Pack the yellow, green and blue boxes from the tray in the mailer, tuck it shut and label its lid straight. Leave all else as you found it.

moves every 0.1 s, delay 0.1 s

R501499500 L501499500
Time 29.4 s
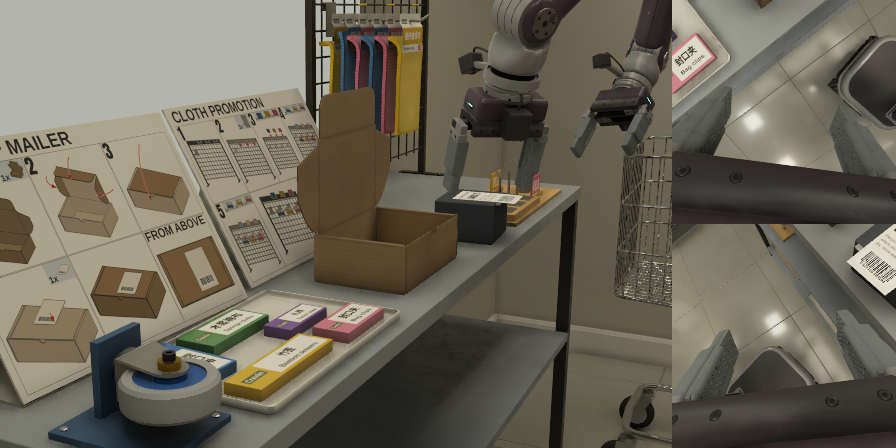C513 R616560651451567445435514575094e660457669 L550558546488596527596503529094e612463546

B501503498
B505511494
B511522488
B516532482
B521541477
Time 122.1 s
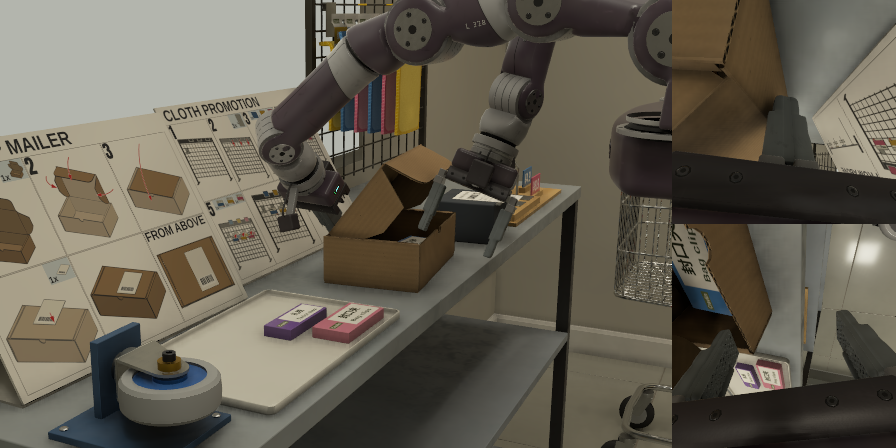C513 R543584581461591484589532467094e592468593 L501588611537572558416498555000e530505551

hold
hold
R497506499500500498500
R495512497499500497500
R495515497498500496500
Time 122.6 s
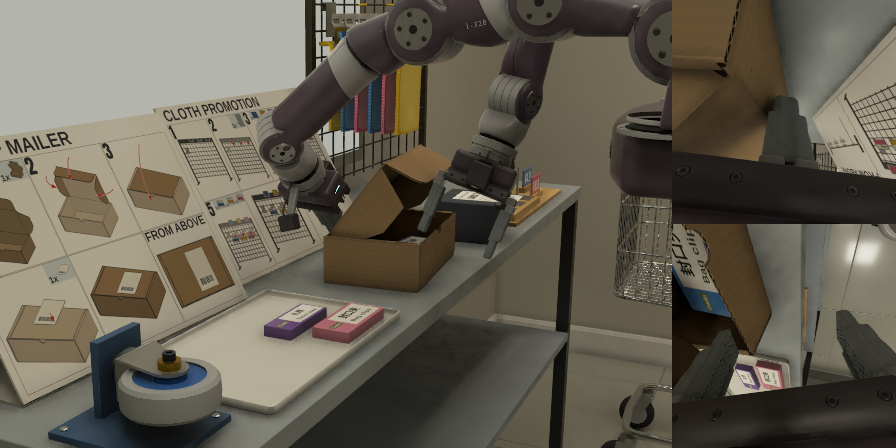C513 R543585581462591484589531468094e590468593 L502588611537572558416498555000e530505551

R497515498498500495500
R499513498498500494500
R500510498497500493500
R501509499497500492500
R502510499497500492500
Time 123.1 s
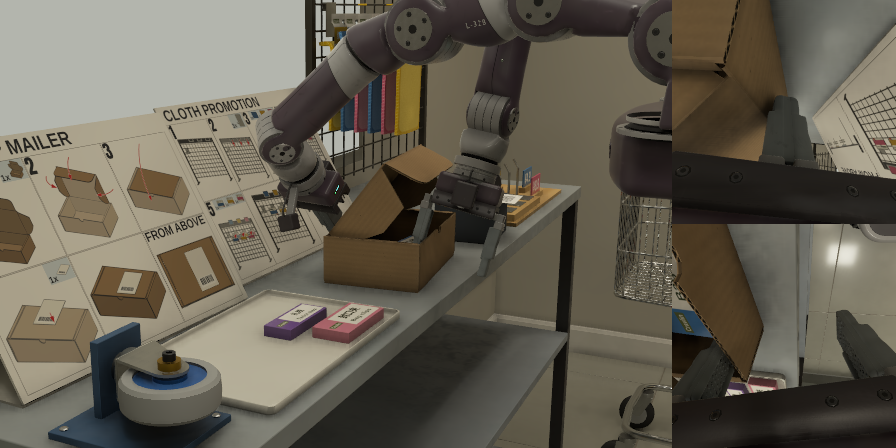C513 R541592580473594481592520467094e578473592 L502588611537572558416498555000e530505551

R501511500
R500512501
R500511503
R499509504
R499506507501500502500
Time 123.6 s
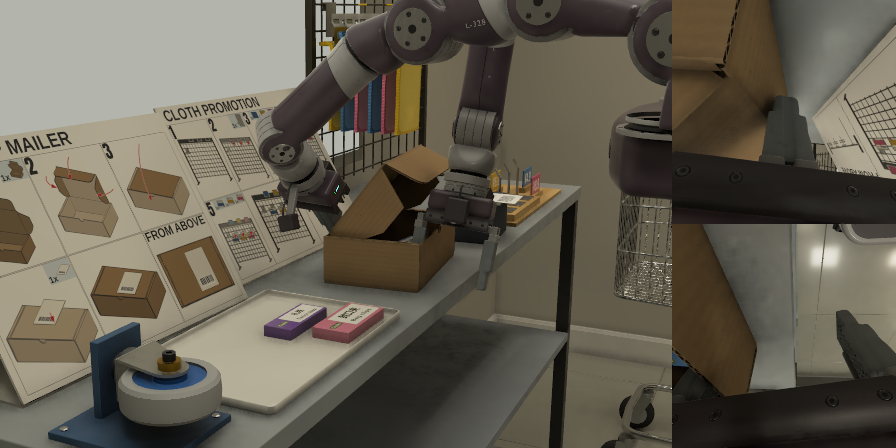C513 R541599580480595478593512466094e571478593 L502588611537572558416498555000e530505551

R497502510501500503500
R496501511501500504500
R496501512502500505500
R496501512502500505500
R496501511501501505500
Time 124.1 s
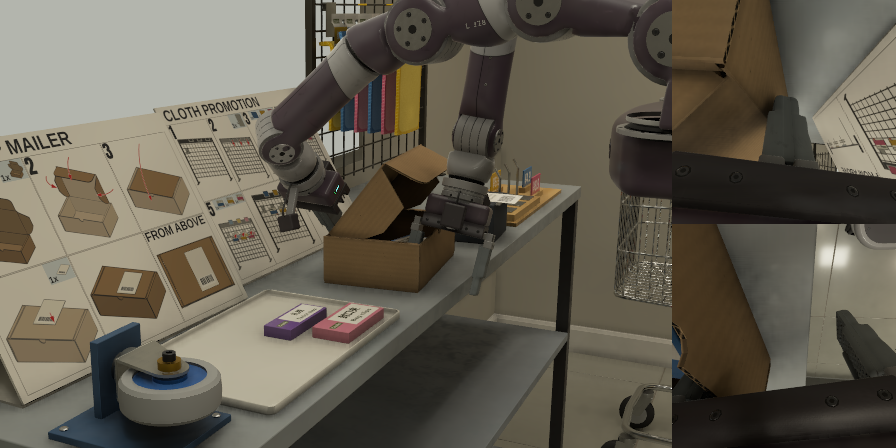C513 R539601585474595480593518467094e572481597 L502588611537572558416498555000e530505551

R498500508501501503500
hold
hold
hold
hold
hold
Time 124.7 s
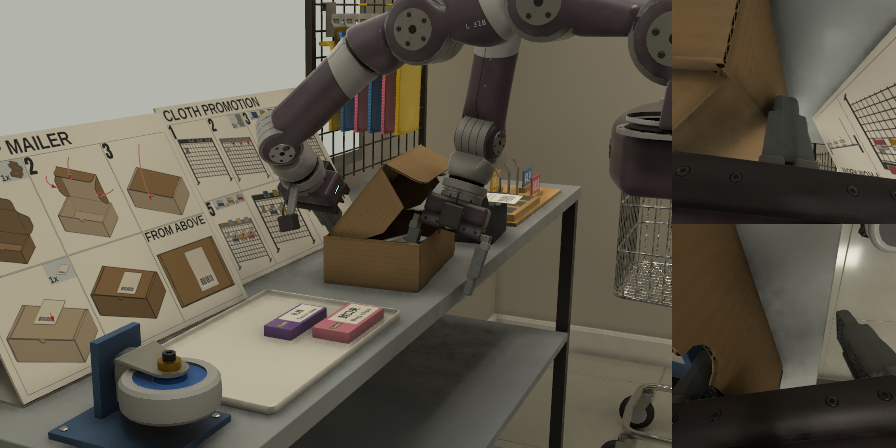C513 R537602588470594482591522466094e574482599 L502588611537572558416498555000e530505551

R502500500
hold
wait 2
R509497501498500496500
R517494503497500491500
R519494507497500491500
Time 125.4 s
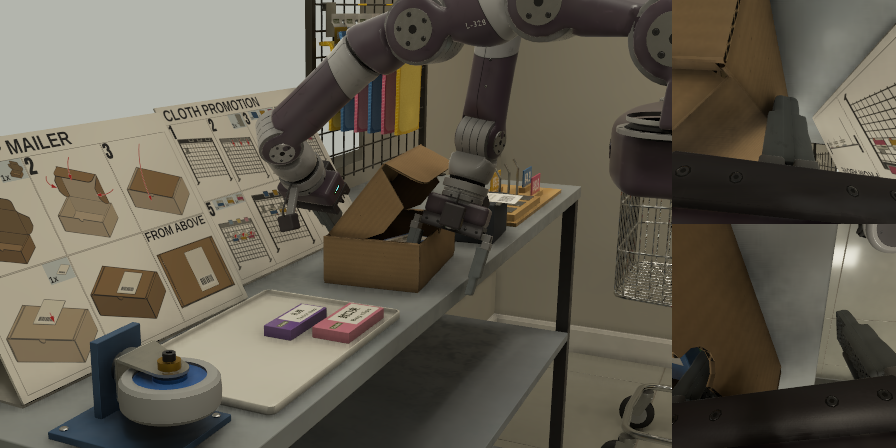C513 R539601589473594481592520466094e573481599 L502588611537572558416498555000e530505551

R518496511497500493500
R515498516498500496500
R512499520
R510499521
R509499521
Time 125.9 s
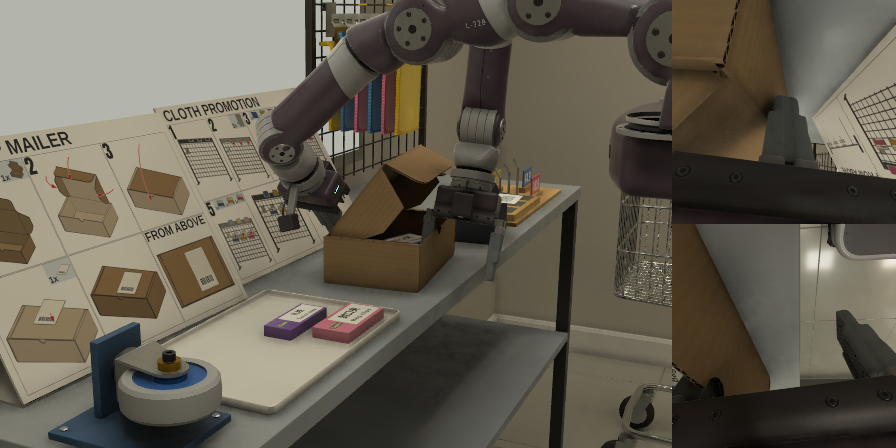C513 R547600596482596477593509465094e571477607 L502588611537572558416498555000e530505551

R505500519501500501500
R500502515502500503500
R495502511502500505500
R494501509502500505500
R495500507502500504500
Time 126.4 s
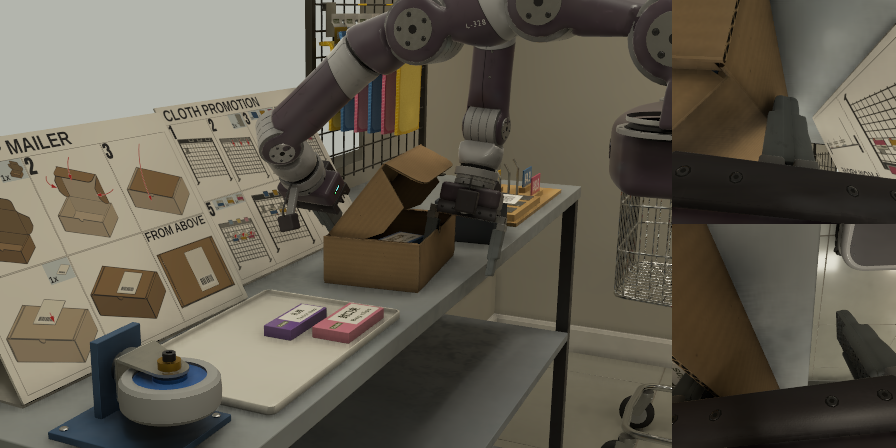C513 R548600605479595478593513466094e573478614 L502588611537572558416498555000e530505551

R497498504
R502493501501500502500
R506488499501500503500
R509482499502500505500
R509477500503500508500
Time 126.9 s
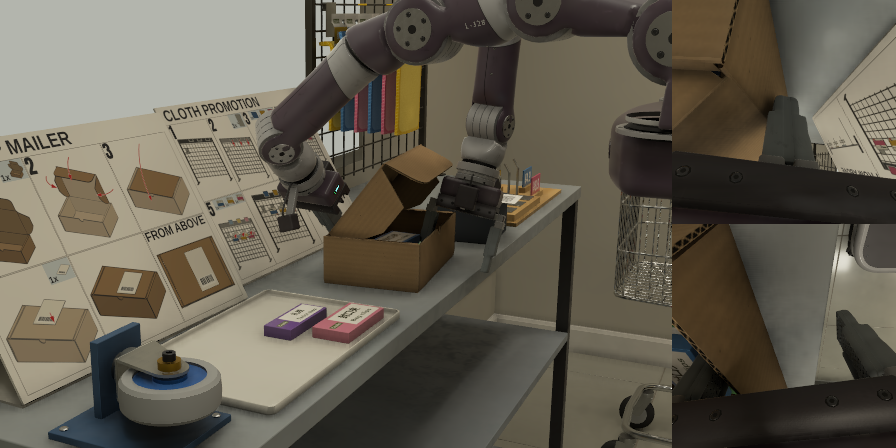C513 R547598607473594480592519466094e577477614 L501588611537572558416499555000e530505551

R510473501505500510500
R512472502507501511500
R515473503507502508500
R517474504507502505500
R517476504506502502500
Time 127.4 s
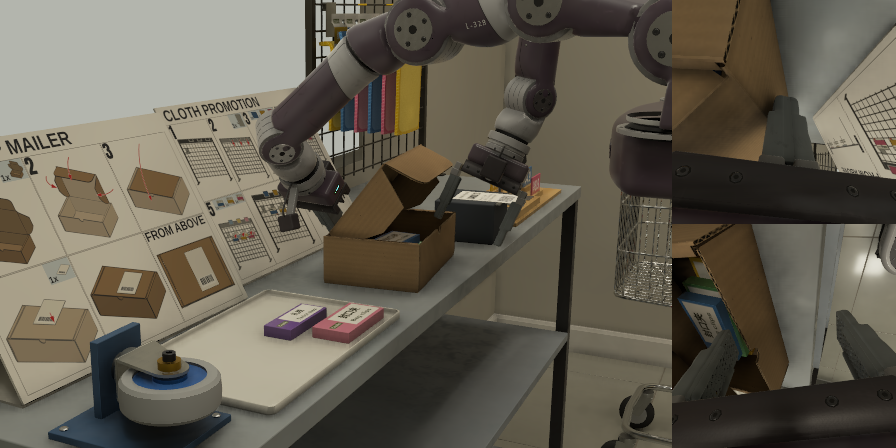C513 R553584608457590490587538468094e595466609 L502588611537572558417499555000e530505551

R516480504505502501500
R510488502503501500500
hold
hold
hold
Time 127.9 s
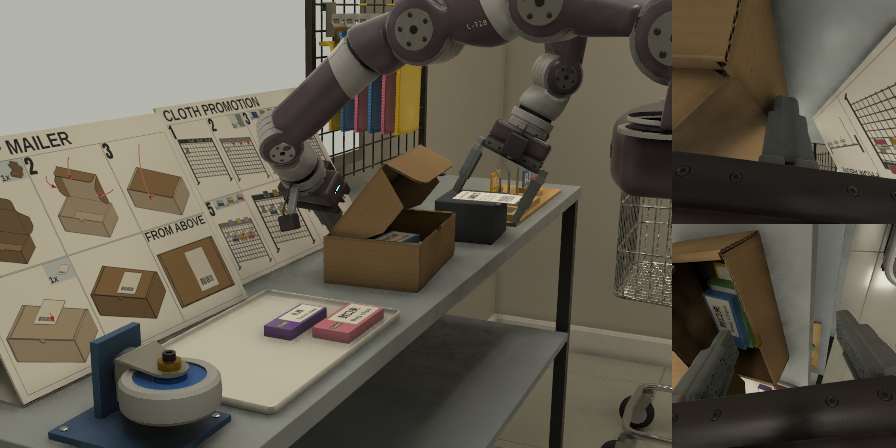C513 R559576609455589498585542469094e606459606 L502588611537572558416498555000e530506551

hold
hold
R499485492497498504500
R496471483492495507494
R491463479490494509500
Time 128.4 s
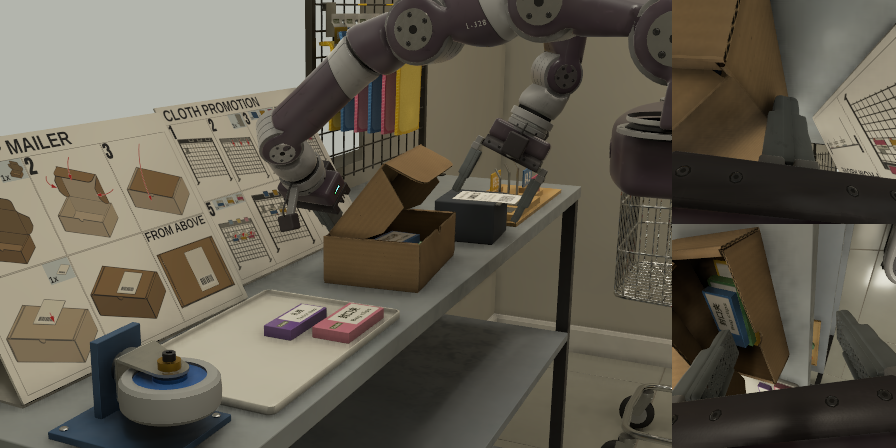C513 R559574608453588496585543469094e606457606 L502588611537572558416498555000e530505551

R483459481491494510489
R472462488495495509500
R463469496498497507483
R460477501500499505500
R462483504501500504500
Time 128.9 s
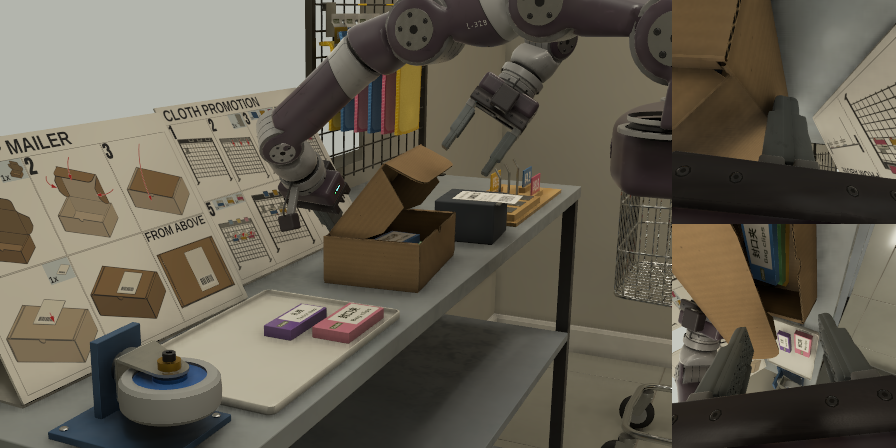C513 R547554601441579482580553471060e609447606 L502588611537572558416498555000e530505551

R467491505
R474497505
R485499504
hold
R501499500
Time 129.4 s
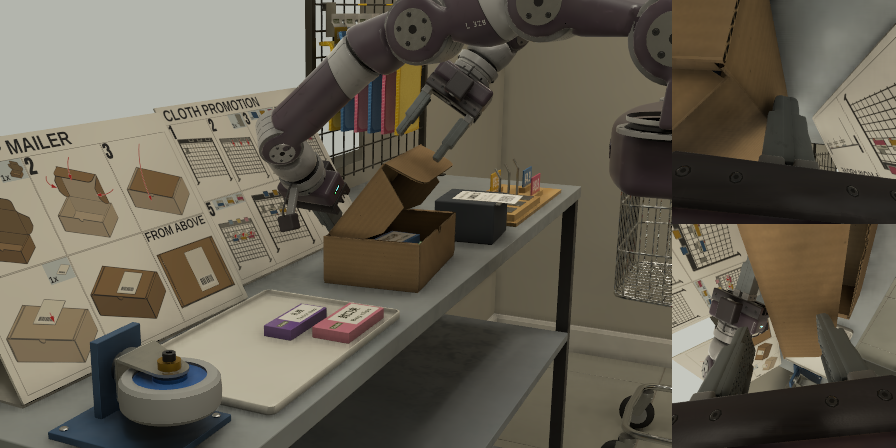C513 R531550604439577482578555472060e602447607 L501588611537572558416498555000e530505551

hold
R501500500
R498506501
R496512501
R496514501
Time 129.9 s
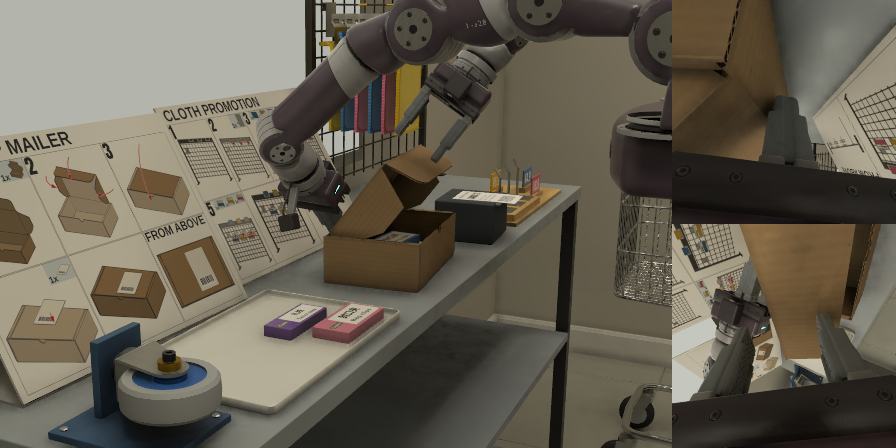C513 R530551604439577483578556472060e601448607 L502588611537572558416498555000e530505551

R497514501
R498514501
R499513501500500501488
R500512501
R501511501500501500488
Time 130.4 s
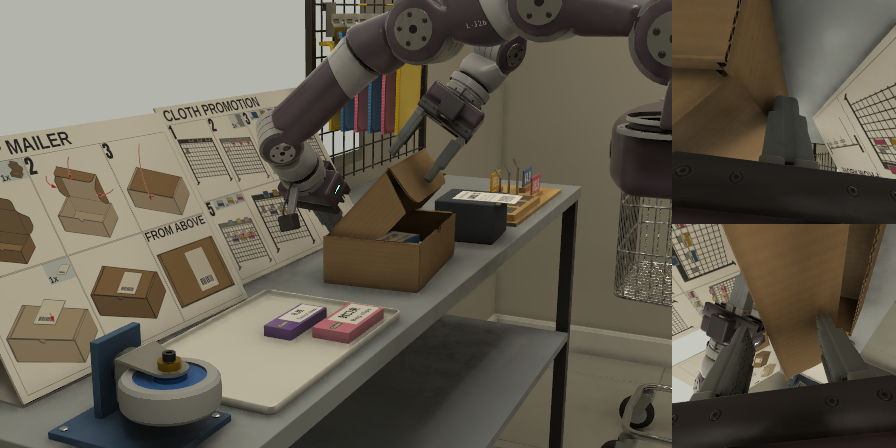C513 R528559605439577482578556472056e596455608 L502588611537572558416498555000e530505551

R501506500
R501503499501500500500
R503506499
R505511498
R506514498
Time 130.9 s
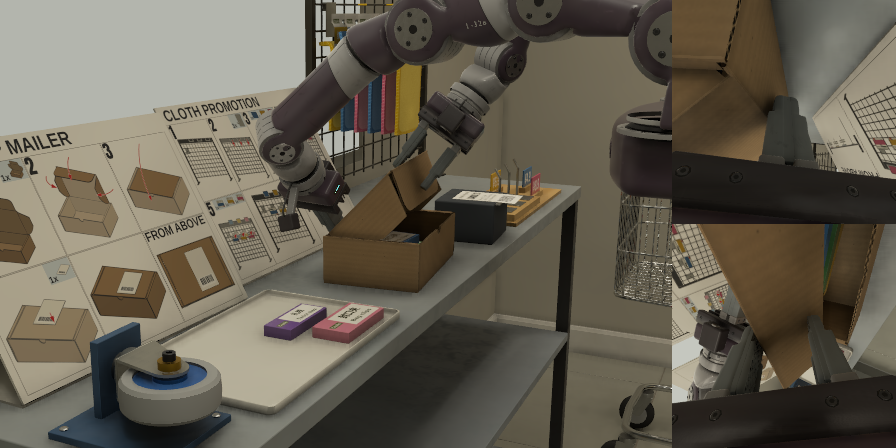C513 R529564605439577483578556471044e594458608 L502588611537572558416498555000e530505551

R506514498
R505514498
R505514498499500498500
R505514498498500495500
R506514498497500491500
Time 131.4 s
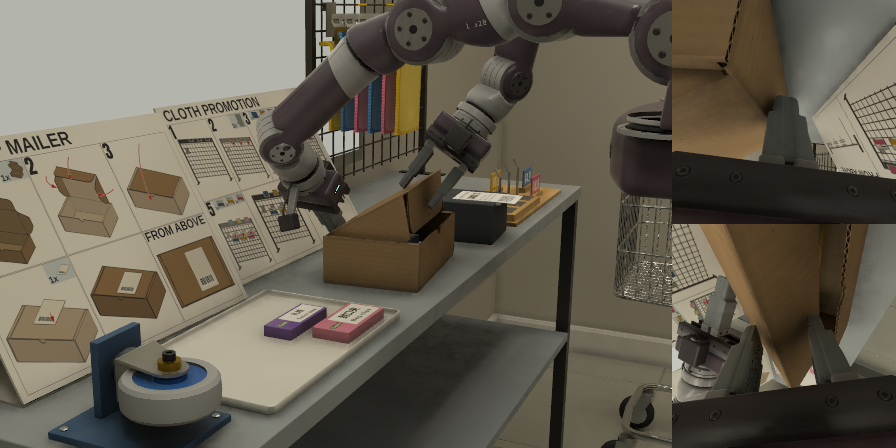C513 R531571604439578482578555471044e592463608 L502588611537572558416498555000e530505551

R507510496494500486500
R509508496493500483515
R510510497495500485500
R510513497497500489522
R507514498
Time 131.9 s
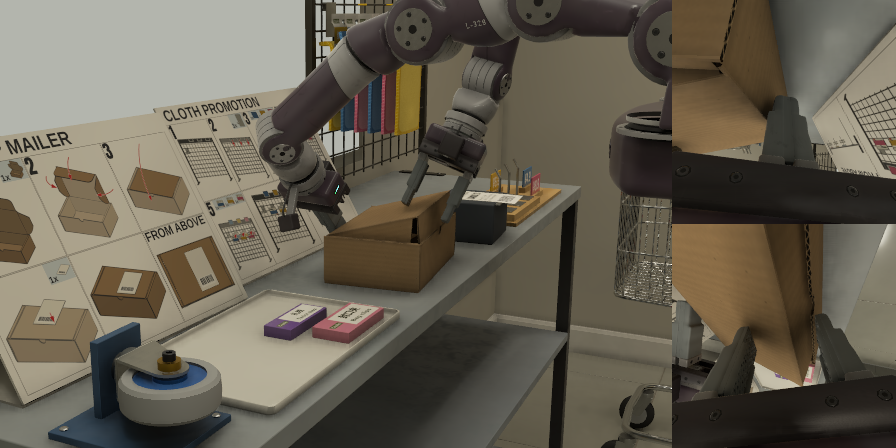C513 R535577602459588475589532467060e583463611 L502588611537572558416498555000e530505551

R505515498
R504512499
R503509499
R502508499
R501506499
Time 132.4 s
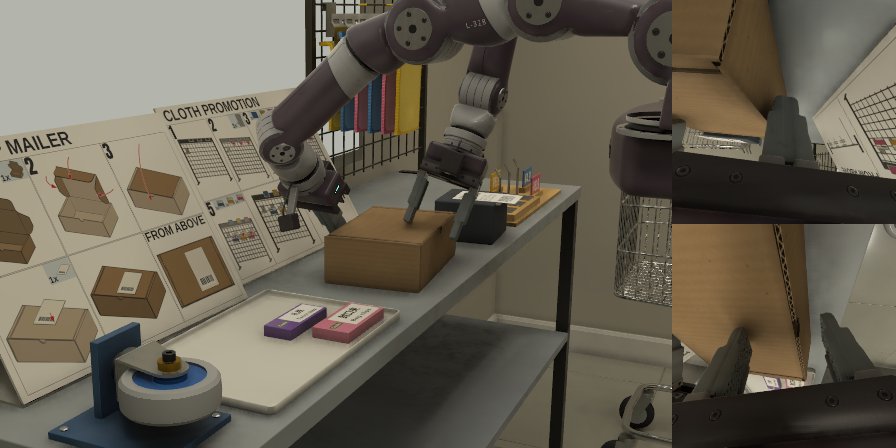C513 R537584602463589474590528467066e580468612 L502588611537572558416498555000e530505551

R501505499
R501505500
R501505499499500498500
hold
hold
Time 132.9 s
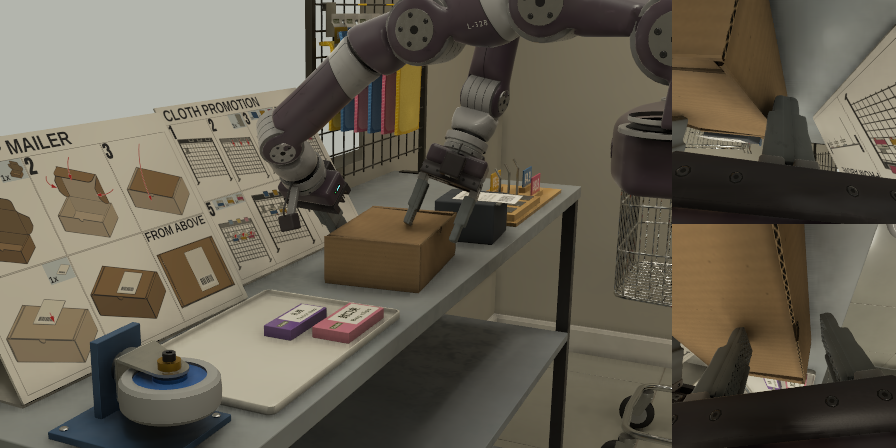C513 R536584602462589474590529467066e580469612 L502588611537572558416498555000e530506551

R503493503 L499494499
R505482508500500499470 L498488497
R512476516501500503500 L498485497
R523477524503501508500 L500485497
R533483533505501513500 L500485497
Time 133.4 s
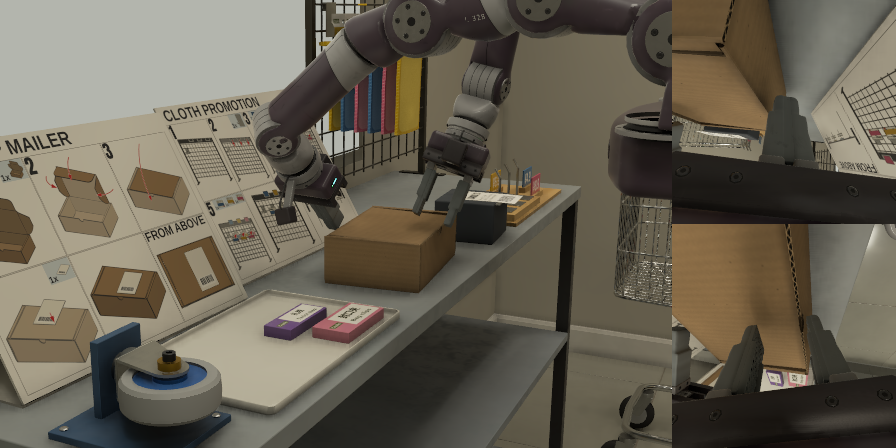C513 R539579606461588475589530467036e584463614 L500584611537572559416498555000e530502550

R539490540507501517500 L499486497
R541495544508501518500 L498487497
R541497545508501518500 L498488497
R541497544509502518500 L499492498
R542496543509502519500 L500497499
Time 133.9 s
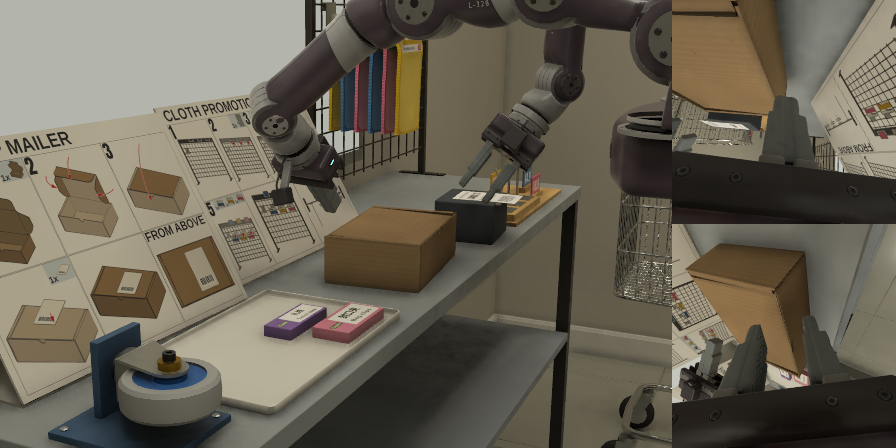C513 R559573627436575485576559471036e605463628 L499577609537572558416498555000e529497549

R542496543508502519500
R543496543508502519500
R543496541508502519500
R541496538508502518500
R534496530507501514500 L501499499
